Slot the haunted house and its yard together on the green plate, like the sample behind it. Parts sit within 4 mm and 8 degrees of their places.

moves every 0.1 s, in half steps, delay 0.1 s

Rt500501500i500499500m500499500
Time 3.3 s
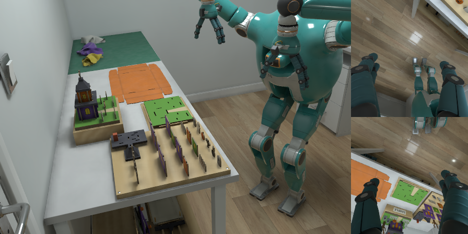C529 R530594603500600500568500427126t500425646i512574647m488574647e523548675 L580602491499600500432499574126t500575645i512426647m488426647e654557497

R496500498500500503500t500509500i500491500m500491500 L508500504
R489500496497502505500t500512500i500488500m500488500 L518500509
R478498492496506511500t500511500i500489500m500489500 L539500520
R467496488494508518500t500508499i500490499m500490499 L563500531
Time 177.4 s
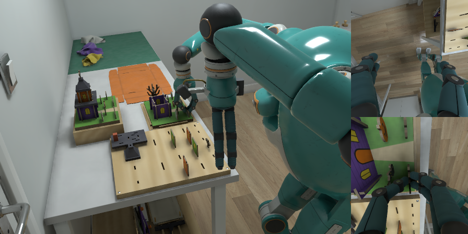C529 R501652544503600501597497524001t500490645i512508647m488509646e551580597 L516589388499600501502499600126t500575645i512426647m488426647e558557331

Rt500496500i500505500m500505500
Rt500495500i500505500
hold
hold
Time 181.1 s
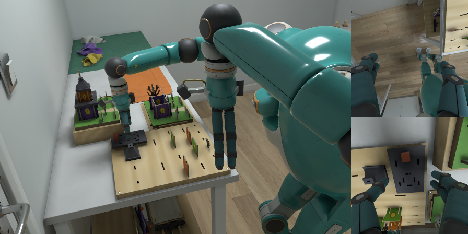C529 R445645497501600501477499597090t500446646i512553646m488553647e505588542 L516589388499600501502499600126t500575645i512426647m488426647e557557331

R499512498500498500500
hold
hold
hold
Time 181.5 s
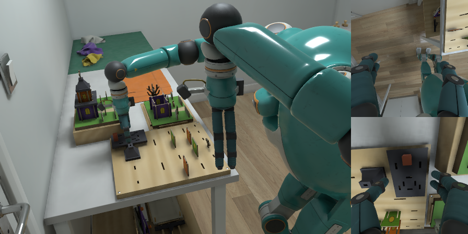C529 R444647497501600501475499597090t500446646i512553646m488553647e505590541 L516589388499600501502499600126t500575645i512426647m488426647e558557331

hold
R499506498
R497514497
R500520497
R499522498
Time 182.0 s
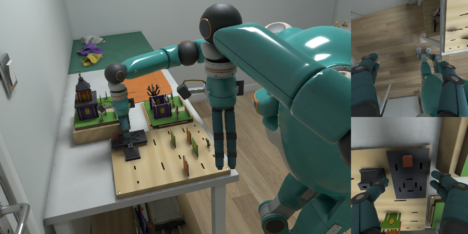C529 R444649496501600501475499597090t500446646i512553646m488553647e505590540 L516589388499600501502499600126t500575645i512426647m488426647e558557331

R500518500
R500512500
hold
hold
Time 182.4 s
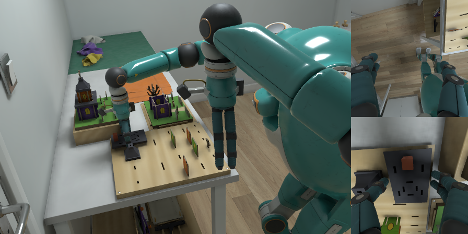C529 R444652496501600501475499597090t500446646i512553646m488553647e505592540 L516589388499600501502499600126t500575645i512426647m488426647e558557331

Rt500505500i500495500m500497500
Rt500506500m500496500
Ri500495500
Ri500495500m500496500
Rt500497500i500499500m500496500
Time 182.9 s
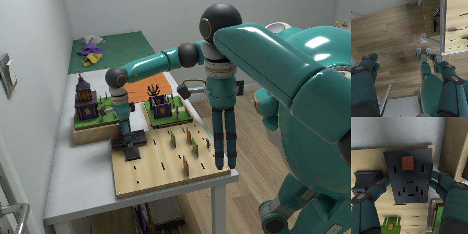C529 R444652496501600501475499597082t500450646i512549646m488550647e505592540 L516589388499600501502499600126t500575645i512426647m488426647e558557331

Rm500496500
Rt500502500i500498500m500499500
Rt500507500i500494500m500497500
Rt500510500i500492500m500495500
Rm500494500
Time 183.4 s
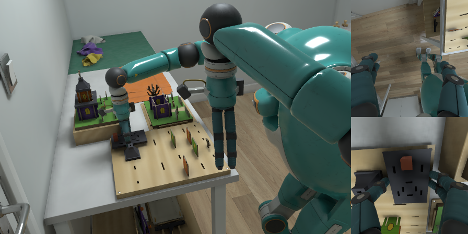C529 R444652496501600501475499597080t500450646i512547646m488548647e505592540 L516589388499600501502499600126t500575645i512426647m488426647e558557331

Rt500509500i500491500m500492500
Rt500509500m500492500
hold
Rt500510500
R500490500
R500478500
R499456498
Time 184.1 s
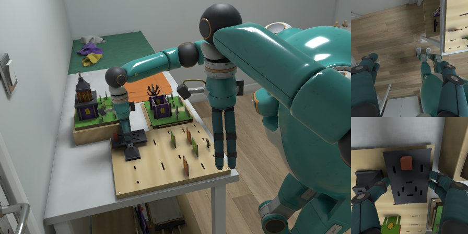C529 R444651496501600501475499597079t500450646i512546647m488547647e505592540 L516589388499600501502499600126t500575645i512426647m488426647e558557331

R500436500
R500420500
R503418503500502500500
R506426511500510500500
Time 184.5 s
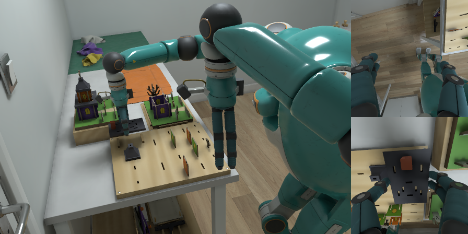C529 R444635497500600501476499597079t500450646i512546647m488547647e504583541 L516589388499600501502499600126t500575645i512426647m488426647e558557331

R512438521500518500500
R516452533500526500500
R520462541500532500500
R522474544500534500500
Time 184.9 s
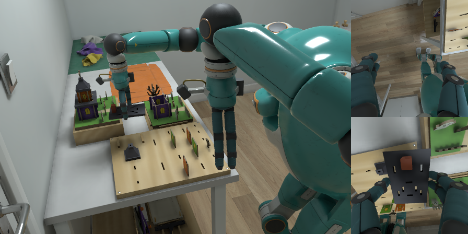C529 R447624502500600501491499600079t500450646i512546647m488547647e505579546 L516589388499600501502499600126t500575645i512426647m488426647e558557331

R524480545500536500500
R524486545499538498500
R524488545499538498500
R524494545502536499500
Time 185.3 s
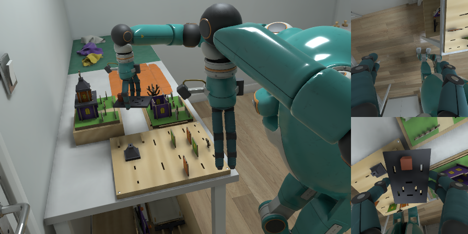C529 R452621511500600500518500598079t500450646i512546647m488547647e509577556 L516589388499600501502499600126t500575645i512426647m488426647e558557331

R524496545502536499500
R524498545500536500500
R522500546500536500500
R522504546502536499500
